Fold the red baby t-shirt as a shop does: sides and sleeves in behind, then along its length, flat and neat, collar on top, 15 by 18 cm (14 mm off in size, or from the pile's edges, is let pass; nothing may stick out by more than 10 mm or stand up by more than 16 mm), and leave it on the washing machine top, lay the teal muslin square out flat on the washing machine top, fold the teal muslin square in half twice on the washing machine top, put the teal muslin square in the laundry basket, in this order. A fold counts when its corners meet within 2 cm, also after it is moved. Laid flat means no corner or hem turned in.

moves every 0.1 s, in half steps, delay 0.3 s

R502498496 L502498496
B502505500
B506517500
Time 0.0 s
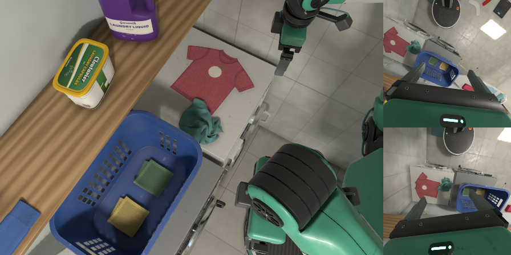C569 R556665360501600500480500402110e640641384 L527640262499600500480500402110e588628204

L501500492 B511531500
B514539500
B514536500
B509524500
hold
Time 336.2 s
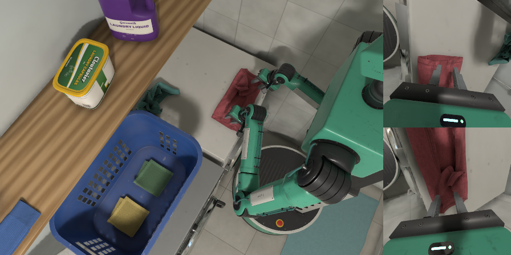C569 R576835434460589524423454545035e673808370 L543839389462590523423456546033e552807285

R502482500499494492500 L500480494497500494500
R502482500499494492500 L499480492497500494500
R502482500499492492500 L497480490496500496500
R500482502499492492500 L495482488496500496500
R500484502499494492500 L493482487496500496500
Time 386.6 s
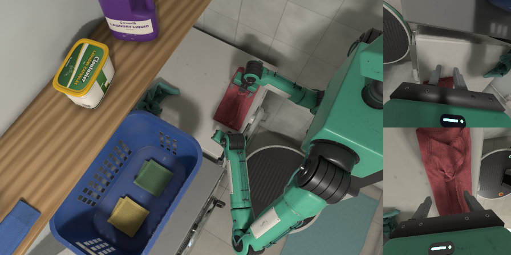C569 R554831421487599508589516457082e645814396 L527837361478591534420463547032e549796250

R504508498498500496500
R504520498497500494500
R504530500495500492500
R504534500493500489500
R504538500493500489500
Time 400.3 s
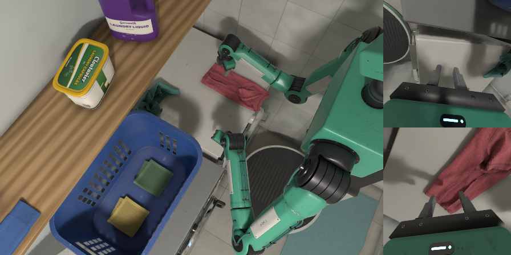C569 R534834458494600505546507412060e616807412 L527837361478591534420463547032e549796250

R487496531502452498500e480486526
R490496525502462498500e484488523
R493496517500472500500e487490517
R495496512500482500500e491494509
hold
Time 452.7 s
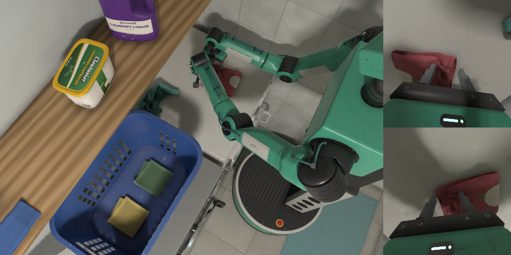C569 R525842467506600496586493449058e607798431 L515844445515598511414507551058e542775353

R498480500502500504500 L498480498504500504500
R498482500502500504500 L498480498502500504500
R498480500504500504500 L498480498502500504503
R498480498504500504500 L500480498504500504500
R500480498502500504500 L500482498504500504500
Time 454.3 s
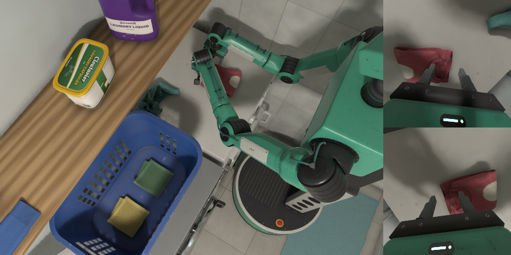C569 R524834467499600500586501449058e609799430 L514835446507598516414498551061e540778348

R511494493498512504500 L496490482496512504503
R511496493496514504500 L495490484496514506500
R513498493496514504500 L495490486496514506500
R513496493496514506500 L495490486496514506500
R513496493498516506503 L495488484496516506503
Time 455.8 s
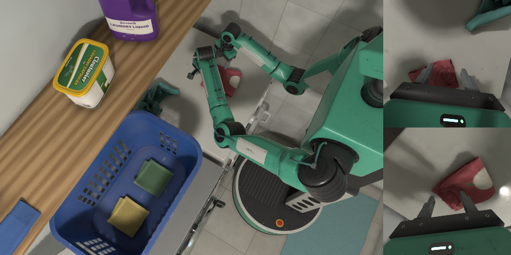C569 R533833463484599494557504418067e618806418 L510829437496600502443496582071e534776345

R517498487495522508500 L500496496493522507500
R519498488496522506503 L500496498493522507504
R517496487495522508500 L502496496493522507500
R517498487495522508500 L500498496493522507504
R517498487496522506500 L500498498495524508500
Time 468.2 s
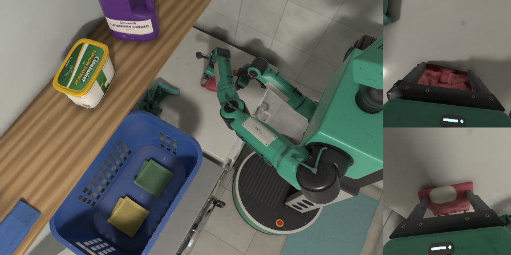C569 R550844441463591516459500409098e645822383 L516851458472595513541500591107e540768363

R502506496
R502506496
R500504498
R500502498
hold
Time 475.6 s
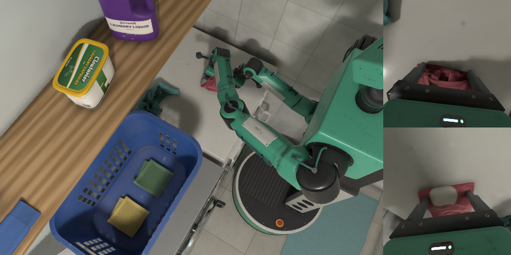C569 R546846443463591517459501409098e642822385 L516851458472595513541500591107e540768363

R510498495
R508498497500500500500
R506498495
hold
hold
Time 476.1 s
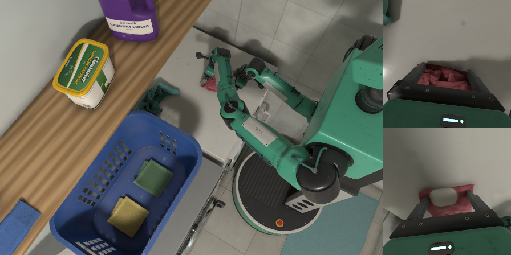C569 R548846442463591516459500409098e644822384 L516851458472595513541500591107e540768363

hold
R498498500
R496498500
R494498501
R492498501
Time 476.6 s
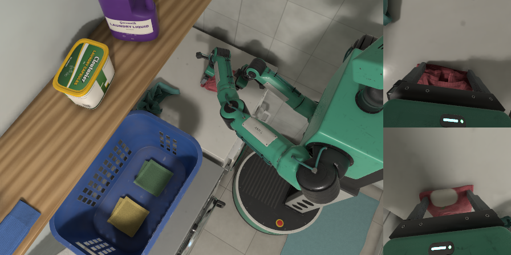C569 R548846442463591517459500409098e644822384 L516851458472595513541500591107e540768363

R492498503
R492498501
R492498501
R492498501
R494498501
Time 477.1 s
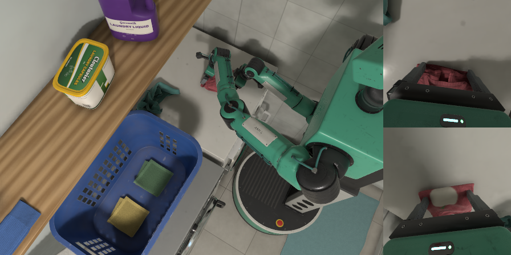C569 R546846443463591517459500409098e642822385 L516851458472595513541500591107e540768363

R496498502
hold
hold
hold
hold
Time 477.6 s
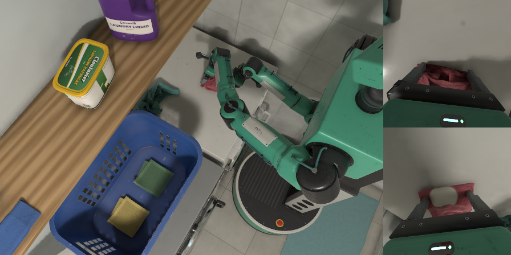C569 R545846443463591517459500409098e641822386 L516851458472595513541500591107e540768363

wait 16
R500502498
R500504498
R500506498
R500508496
R500508496
R500508496
R500508498
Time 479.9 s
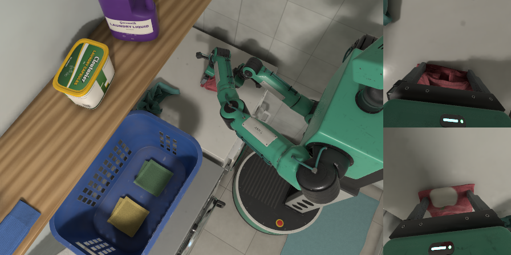C569 R545848443463591517459500409098e641822386 L516851458472595513541500591107e540768363

R500498498
L500498498
hold
hold
hold
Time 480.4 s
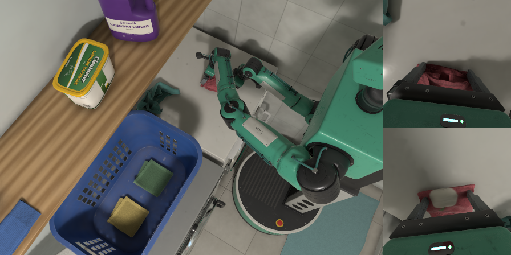C569 R545848443463591517459500409098e641822386 L516851458472595513541500591107e540768363

hold
R502500498 L500492496
L500486496
L500480498
L500476498
L500476498
L500478498
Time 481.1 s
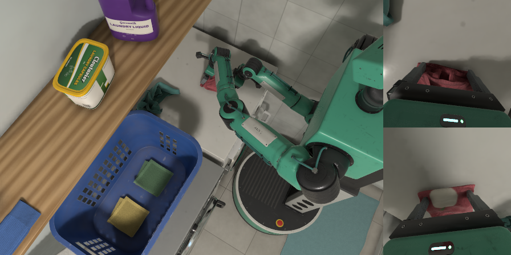C569 R545848443463591517459500409098e641822386 L516849458472595513541500591107e538768362

L500480498
L500482498
L500488498
hold
hold
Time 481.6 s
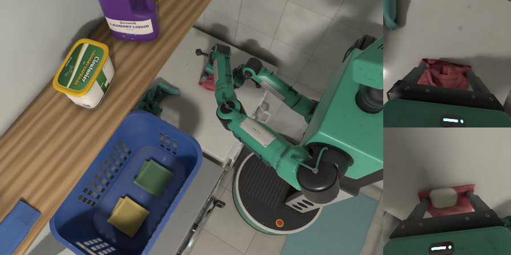C569 R545848443463591517459500409098e641822386 L516844458472595512541500591107e536766361

hold
R502500496 L504498494
R505500492500502500500 L509498491500502498500
R507500491 L513498489
R509500491500502500500 L513498489500502498500
R511500491500502500500e508500501 L515498489498502498500
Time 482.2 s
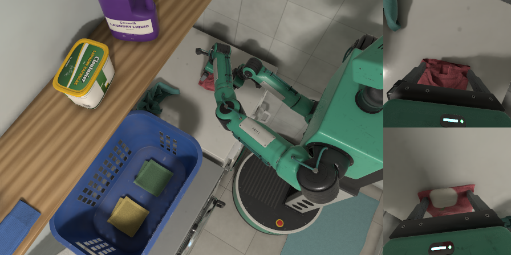C569 R545848443463591517459500409098e642822385 L516843458472595513541500591107e535766361

R511500489500504498500e513502509 L515496487498502498500
R511500489e517504513 L517496487500504498500
R511500487500504500500e517504511 L517498487500504498497
R511500487 L517498485498502496500
R511500487500504500500 L519498486498502496500
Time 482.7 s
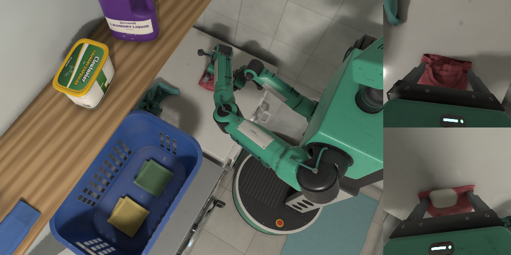C569 R547848441464591518456500410098e645822385 L520843456474596513544500590107e532767358

R511500487 L519498488498504496500
R511500487500502500500 L519498488498504498500
R513500487500504498500 L519496486498504498500
R513500487500504498500 L519498486498504498500
R511500487500504500500 L519498488
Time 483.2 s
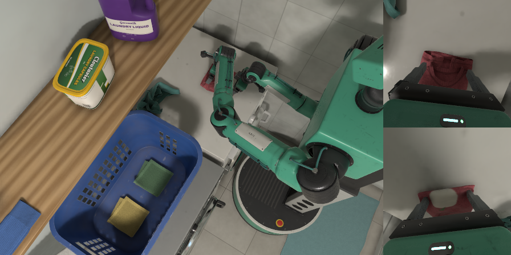C569 R549848439464591519454500411098e648822384 L524843453477597512546500589104e530769355

R511500487 L519498488500502496500
R511500487500502500500 L517498487498504496500
R511500487500504498500 L515498487
R511500489 L515498489498502498500
R509500491500502500500 L513498489500502498500
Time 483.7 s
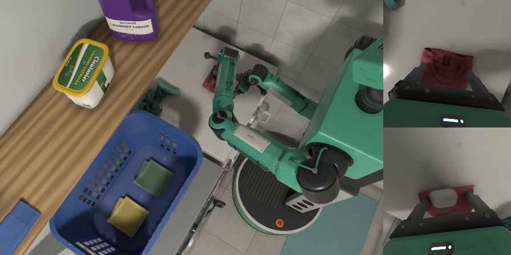C569 R553848436464591520451500413098e651822381 L529843450480597511549500587104e528770352

R509500491500502500500 L513496491500502498500
R507500491 L511498493500502498500
L506498495
hold
hold
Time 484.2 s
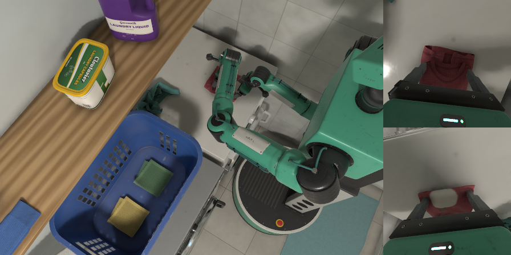C569 R554848434465591520449500414098e652821378 L532843448482598511551499586104e527771351

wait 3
L500498500
hold
R502500498
hold
hold
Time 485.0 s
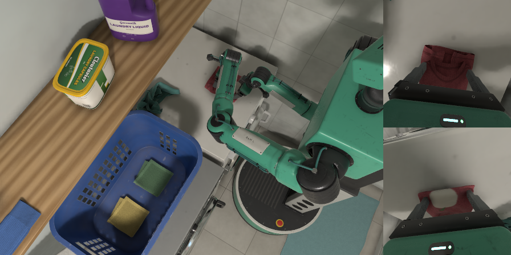C569 R555848434465591521449500414098e652821378 L532843448483598511551499586104e528771351

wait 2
L502502498
L502506496
L504510496
R502502498 L504512496
L504512496498502502500
R502502496502500500500 L502512496
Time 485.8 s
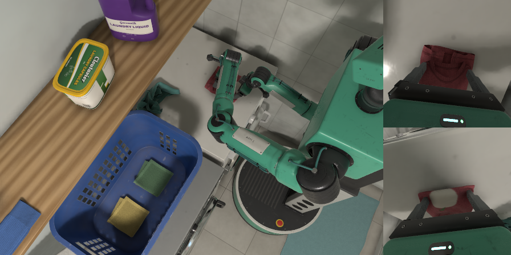C569 R555848434465591520449500414098e653821378 L533844448483598511551499586104e528772351

L504512496
R502502498 L504508496500500500497
L502504498500500500508
hold
hold
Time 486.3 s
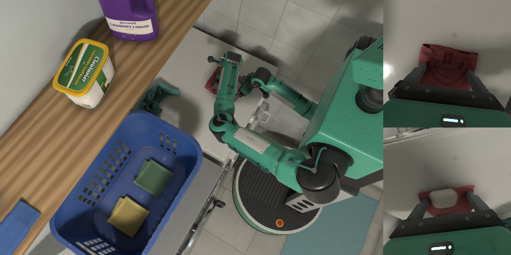C569 R555848434465591521449500414098e653821378 L534848447482598510552501586101e530773351

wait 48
L500502498
L500504498502498500500
L500504498
L498502498
hold
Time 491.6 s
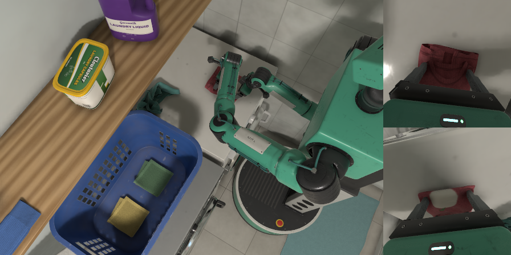C569 R555848434465591521449500414098e653821378 L533849447482598511551500586102e530773351

L498500500
L498498500
L496498502
L496498502
L496498502
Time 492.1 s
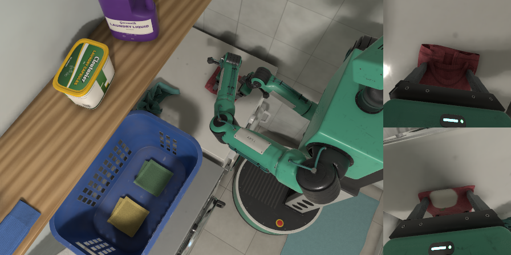C569 R555848434465591521449500414098e653821378 L533849447482598511551500586102e530773351

L494498501
hold
L496498500
hold
hold
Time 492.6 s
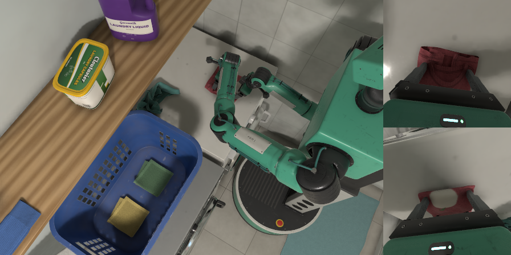C569 R555848434465591521449500414098e653821378 L531849448482598511551500586102e531773352

hold
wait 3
Le514520495
L500500498e527538492
Le533546491
Le535542493
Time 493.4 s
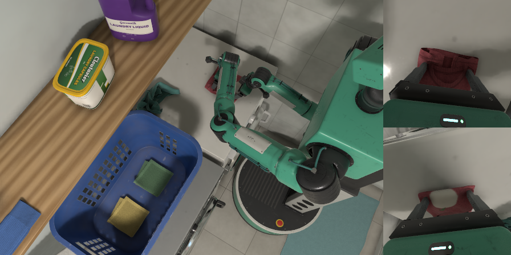C569 R555848434465591521449500414098e653821378 L531849449482598511551500586102e531774352

L500498498e535538495
Le528526498
hold
L500498498
hold
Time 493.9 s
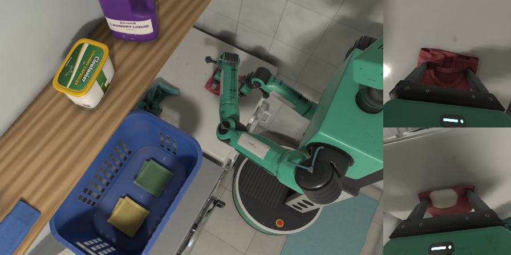C569 R555848434465591521449500414098e653821378 L531849449482598511551500586102e540785350

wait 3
L502500498
L502502498
L502504498
L502504498
L502504498
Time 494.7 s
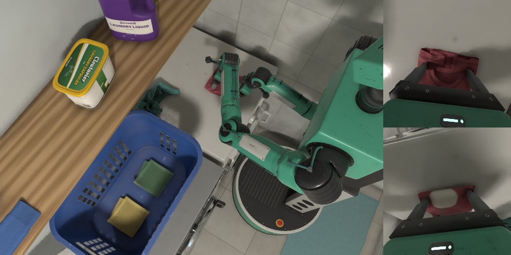C569 R555848434465591521449500414098e653821378 L531850449482598511551500586102e540785350

L502506498
hold
R500498498500500500500 L500498498
hold
hold
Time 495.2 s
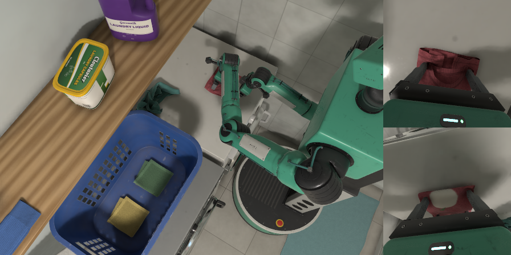C569 R555848434465591521449500414098e653821378 L531851449482598511551499586102e540785350

hold
hold
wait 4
R506486497502500502500
R511474493504500504500e519502514
R515468489504500504500e532504529
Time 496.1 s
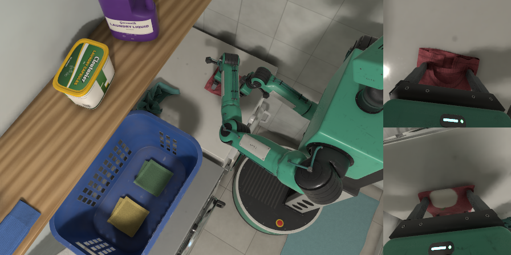C569 R555848434465591521449500414098e653821378 L531850449482598511551500586102e540785350

R519470490503500506500e535502519
R525478486503500508500
R528486480505500508500
R532490477505498508500
R536492477505498510500
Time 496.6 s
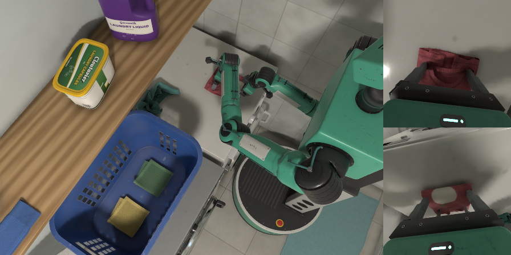C569 R558842432461589523449500414098e661821380 L531850449482598511551500586102e540785350

R540494475507500511500
R545494472507500511500
R547496468507500511500
R549496468505500510500
R551496468505500510500
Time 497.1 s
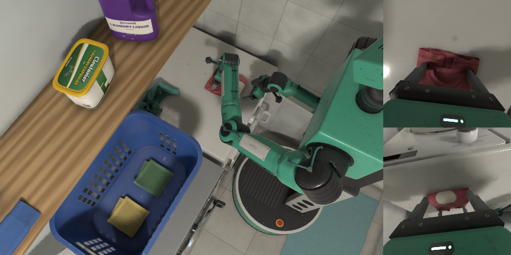C569 R569839426452583528449500414098e678816373 L531850449482598511551500586102e540785350

R551496468505500508500
R549498468505500508500
R545498470505500508500
R541500471503500506500
R536500477504500504500
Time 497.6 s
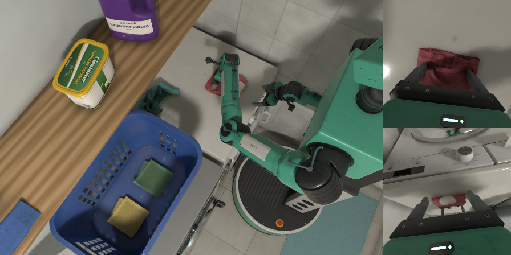C569 R581839419446578532449500414098e697805364 L531850449482598511551500586102e540785350

R521498486
R508498495502500502500
hold
R500500498
hold
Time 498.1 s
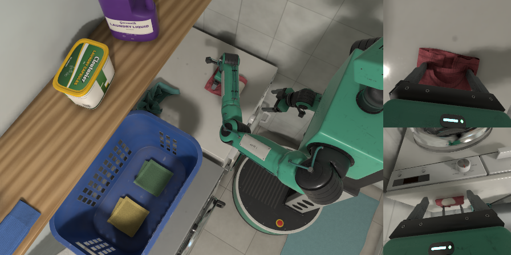C569 R589839414443574535449500414098e707797360 L531850449482598511551500586102e540785350

L504500494
L511500491
L517502487
L519502488
L519502488
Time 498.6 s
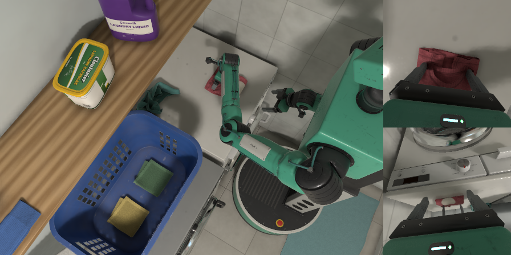C569 R589839414443574535449500414098e707797360 L532850448482598511551500586102e540786349

L521504486
L523504484
L526506482498500500500
L526506482
L526506480
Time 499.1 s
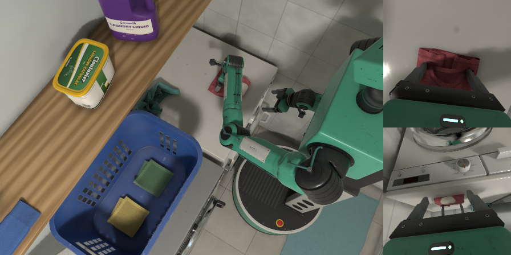C569 R589839414443574535449500414098e707797360 L537851445482598511551499586102e540788346

L528506480
L530506480
L530508480
L530508478
L530508478
